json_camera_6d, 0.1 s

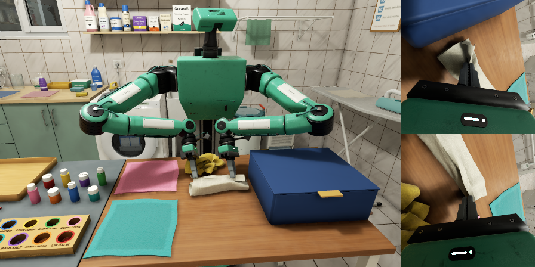R -23 173 983, 20 94 -28, -18 -25 -95, 1. L 135 172 978, 15 96 -24, -52 -13 -84, 2. Base. Camera 1391, 0 -92 -39
{"right": {"position": [-0.023, 0.173, 0.983], "rotation": [0.965, -0.236, -0.117, -0.175, -0.246, -0.953], "gripper": 0.001}, "left": {"position": [0.135, 0.172, 0.978], "rotation": [0.841, -0.254, -0.478, -0.520, -0.129, -0.845], "gripper": 0.002}, "base": [0.000, 0.000, 0.000]}

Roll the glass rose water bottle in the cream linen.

{"right": {"position": [-0.023, 0.173, 0.983], "rotation": [0.965, -0.235, -0.117, -0.175, -0.246, -0.953], "gripper": 0.018}, "left": {"position": [0.136, 0.172, 0.978], "rotation": [0.837, -0.251, -0.485, -0.526, -0.130, -0.840], "gripper": 0.018}, "base": [0.000, 0.000, 0.000]}
